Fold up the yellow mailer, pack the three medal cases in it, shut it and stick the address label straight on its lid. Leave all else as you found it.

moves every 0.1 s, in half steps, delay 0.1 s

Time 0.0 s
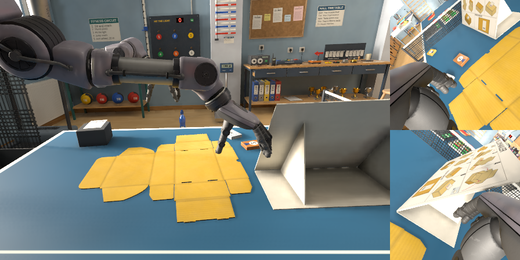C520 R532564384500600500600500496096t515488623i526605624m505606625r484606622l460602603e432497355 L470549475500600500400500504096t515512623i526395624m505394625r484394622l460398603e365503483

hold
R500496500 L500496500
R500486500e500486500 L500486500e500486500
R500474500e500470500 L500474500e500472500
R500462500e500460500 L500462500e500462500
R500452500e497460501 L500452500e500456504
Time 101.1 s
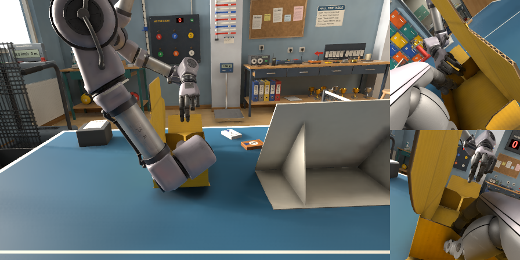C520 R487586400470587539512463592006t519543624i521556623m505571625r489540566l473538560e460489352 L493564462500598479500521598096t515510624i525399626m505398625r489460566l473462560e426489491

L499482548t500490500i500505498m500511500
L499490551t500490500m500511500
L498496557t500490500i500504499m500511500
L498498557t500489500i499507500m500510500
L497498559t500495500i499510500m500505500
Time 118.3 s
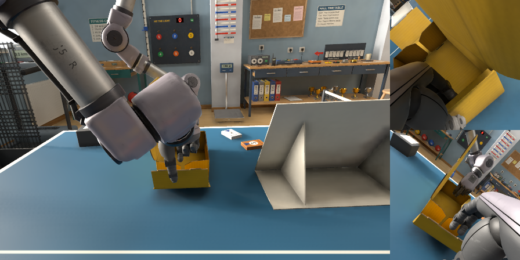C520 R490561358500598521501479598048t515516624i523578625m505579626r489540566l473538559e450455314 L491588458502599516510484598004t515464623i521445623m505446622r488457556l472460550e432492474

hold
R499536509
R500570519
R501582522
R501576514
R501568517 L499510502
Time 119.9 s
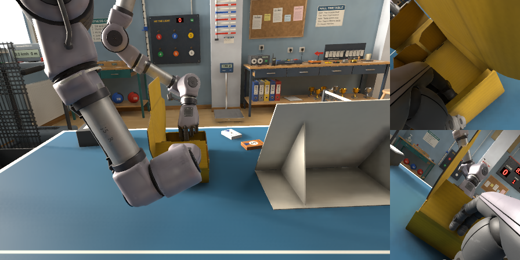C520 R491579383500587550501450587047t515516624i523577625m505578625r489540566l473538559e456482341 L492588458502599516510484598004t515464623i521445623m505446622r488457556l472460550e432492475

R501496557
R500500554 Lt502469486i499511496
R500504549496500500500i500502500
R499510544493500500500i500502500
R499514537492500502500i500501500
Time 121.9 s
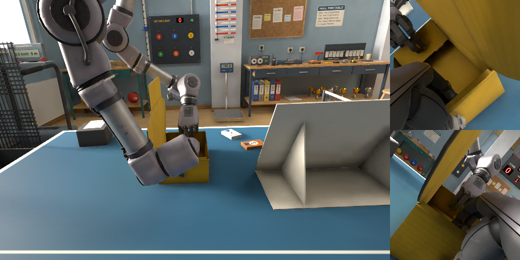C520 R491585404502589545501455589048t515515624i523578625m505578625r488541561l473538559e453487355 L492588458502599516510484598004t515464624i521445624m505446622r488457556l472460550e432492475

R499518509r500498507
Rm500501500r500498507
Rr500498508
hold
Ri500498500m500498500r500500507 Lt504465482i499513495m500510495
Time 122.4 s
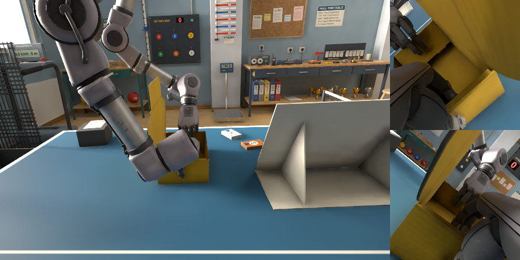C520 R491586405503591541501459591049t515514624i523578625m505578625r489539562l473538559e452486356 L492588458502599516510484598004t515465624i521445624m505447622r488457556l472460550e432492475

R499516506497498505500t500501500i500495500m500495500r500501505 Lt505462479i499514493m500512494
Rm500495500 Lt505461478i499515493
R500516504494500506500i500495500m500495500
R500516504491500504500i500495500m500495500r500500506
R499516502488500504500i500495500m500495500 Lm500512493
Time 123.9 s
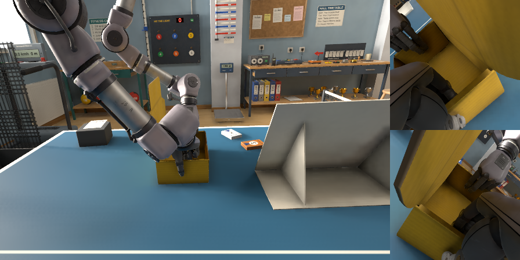C520 R491587402501600508501492600016t515530622i522560625m505560624r489540561l473538558e446482356 L492588459502599516510484598003t515464623i521445624m505446622r488457556l472460550e432492475

R498502492477500503500t504532486i498477491m500478490r500501498
R498502492477500503500i498478491r500501498l500500498
R500500493480500502500m500482492r500501498l500500498
R500500493486500501500t504530485i499483492m500485492r500501498l500500498
Rt504534483i498481492m500483492l500501498
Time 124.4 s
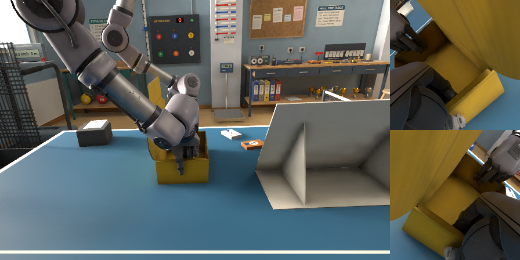C520 R490587401500600491501509600004t515534622i521552623m505553622r488543557l473538555e444481357 L492588458502599515510484598003t515463623i521445624m505446622r488457556l472460550e432492474

Rl500501498
Rt505533483l500501498
Rl500501498
hold
R501500491501500498500
R501496494513500498500
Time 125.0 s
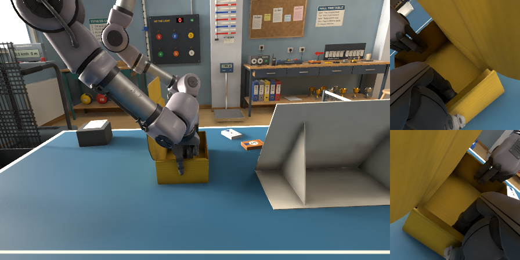C520 R490587401499600490501510600003t515534622i521552624m505552624r488543556l472539551e444481357 L492588458502599515510484598003t515463623i521445624m505446622r488457556l472460550e432492474

R501494494523500500500
R501496494526500499500
R501498494522502499500
R501500498498502499500
R501500503477500500500
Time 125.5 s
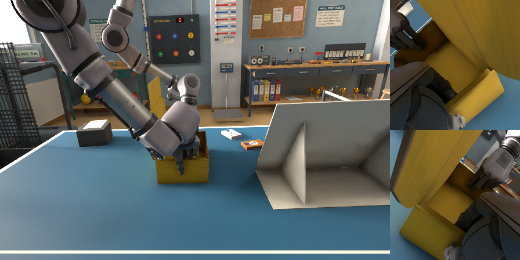C520 R490587401500600508501492600003t515534622i521552624m505552624r488543556l472540551e445482355 L492588458502599515510484598003t515463623i521445624m505446622r488457556l472460550e432492475

R500500504467500501500
R500500504469502500500
R500502500493502500500
R500506496516500500500t505535482l500501500
R501512491529500502500
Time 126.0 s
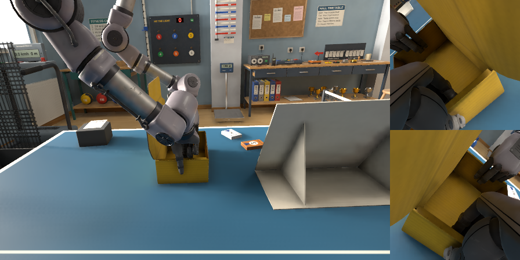C520 R490587402500599490501510599003t515533623i521551624m505551624r488543556l472540551e443481358 L492588458502599515510484598003t515463623i521445624m505446622r488457556l472460550e432492475

R501516491531500500500
R501524494520500498500t505534483i498481491m500483490
R501530494510502499500
R500532496502502501500
R500500500500500500500 L500500500500500500500
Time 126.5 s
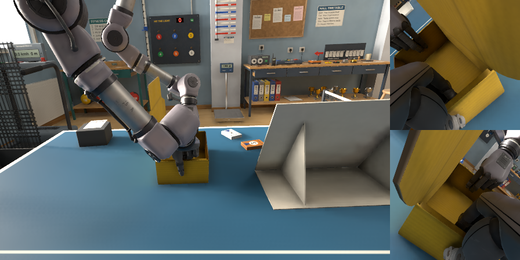C520 R491587401501600509501491600003t515532622i521550624m505550623r488544556l472540551e446482355 L492588458502599515510484598003t515463623i521445624m505446622r488457556l472460550e433491475

hold
hold
hold
hold
R501498503487502502500 L501502498502502501500
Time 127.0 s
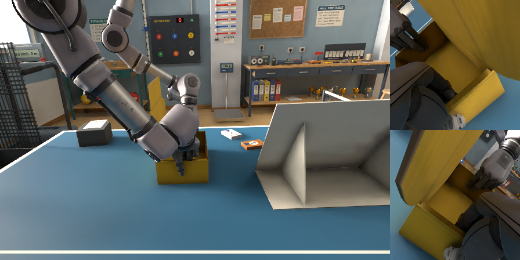C520 R490587401501600509500491600003t515533622i521551625m505551624r488543556l472540551e446482355 L492588458502599515510485598003t515463623i521444624m505445623r488457556l472460550e432492475

R500494504473502502500 L503504499503504499500
R500494507467502501500 L502504501503504499500
R501496505471502501500
R502498501495500501500
R499498495519500500500
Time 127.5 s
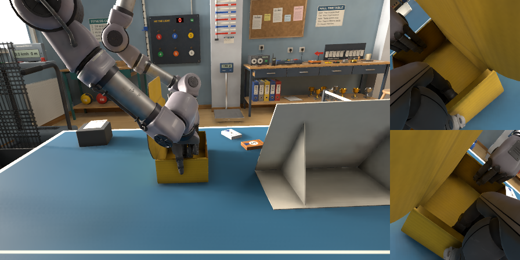C520 R490587402500599488502512599004t515532623i521550625m505551624r488543556l472540551e443481358 L492588458502599516512484598003t515463623i521444624m505445622r488457556l472460550e433492474

R499500490532500498500
R500502493531500500500
R502502497507500500500
R502500504481500500500
R500500507467500501500
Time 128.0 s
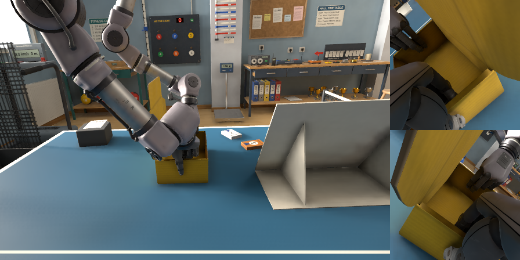C520 R490587401500600506501494600003t515533623i521551625m505551624r488543556l472540551e445481355 L492588458502599516512484598003t515463623i521444624m505446622r488457556l472460550e433492474

R501502505469502500500
R502504501491502499500
R500506496517500499500
R500512493531500500500 L500504500
R500516493531500500500
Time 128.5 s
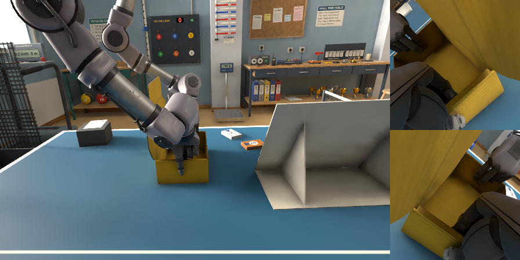C520 R490587401500600494502506600004t515532623i521550625m505550624r488543556l472540551e444481357 L492588458502599516512484598003t515463623i521444624m505446622r488457556l472460550e433492474

R501522494520500498500
R500528496510500499500
R501530498500500500500
R500532500495502501500
R499532502489502503500
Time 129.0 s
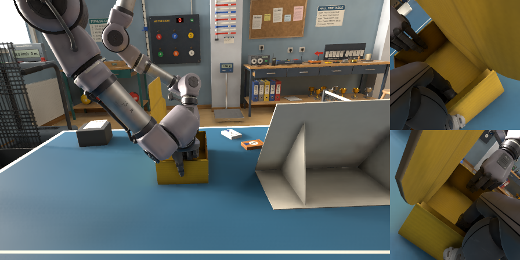C520 R491588401501600508501492600003t515532623i521550624m505550623r488544556l472540551e446482356 L492588458502599516512484598003t515463623i521444624m505446622r488457556l472460550e433492474

R499530502486502503500
R500498500505500499500 L500500500500500500500
hold
L500500500
hold
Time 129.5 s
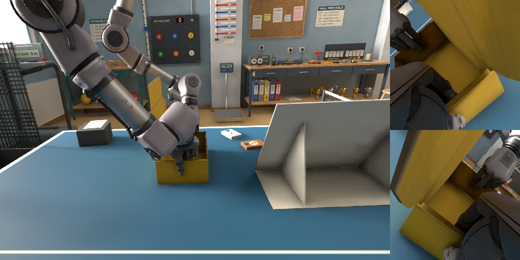C520 R490588401502600506501494600003t515532622i521550625m505550624r488543556l472540551e445482356 L492588458502599516511484598003t515464623i521445624m505446622r488457556l472460550e433492474

hold
Rt503522492i499489494m500490494 Lt503476490i499510496m500508496
Rt500504499i500498499m500498499 Lt500496499i500502500m500502500
Rt500499500i500501500m500501500 Lt500501500i500499500m500499500
hold
Rt500500499 Li500499500m500499500
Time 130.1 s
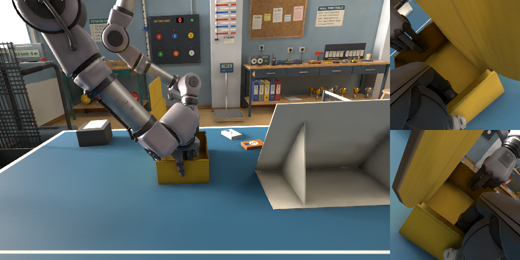C520 R491588401502600506501494600006t515530623i521552625m505552624r488543556l472540551e445482356 L492588458502599516511484598006t515466624i521444624m505445623r488457556l472460550e433492474

Rt500500499i500501500m500501500 Lt500500499i500499500m500499500
Rt500497500i500504500m500504500 Lt500503499i500496500m500495500
Rt500493501i501514500m500513500r500499502l500498503 Lt500508500i501490500m500489501r500501504l500501504
Rt500490502i502516501m500516501r500498508l501498505 Lt500512501i501485501m500487502r500501505l501503505
Rt500490502i501515501m500515501r500498507l501498506 Lt500512501i501486501m500487502r500501505l501502506
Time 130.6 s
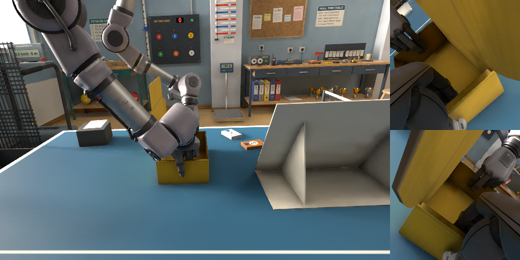C520 R491588401502600506501494600016t515526623i521557625m505557624r488543556l472540552e445482356 L492588458502599516512484598016t515470623i522438624m505439623r488458557l472460551e433492474

Rt500491501i501512500m500512501r500497508l500499505 Lt500511501i501488501m500488501r500501505l500501505
Rt500491500i501511500m500511500r500498509 Lt500510500i501490500m500488500r500501505
Rt500491500i501510500m500510500r500499509 Lm500492500r500502504l500500502
R499508502t500495500m500506500r500500509l500500501 Li500497500r500500503
Rr500502508 Lr500500503
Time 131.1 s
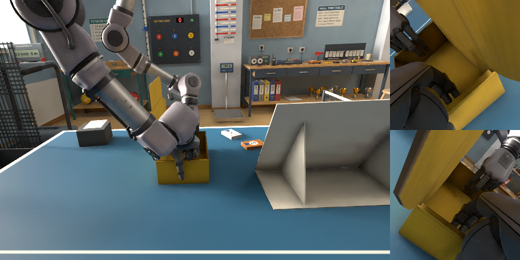C520 R491587401503600506501493600053t515511624i523579626m505579625r489538563l473538559e445481356 L492588458502599516512484598053t515486624i524418625m505419625r489460565l473462559e433492474

Rt501501500r500502508
Rt501502500r500503508 L501502503
R502514504t500502500r500503508 L502502504
R504514505r500504508 L504502505r500501500
R507512504t500501500r500504509 L507498504
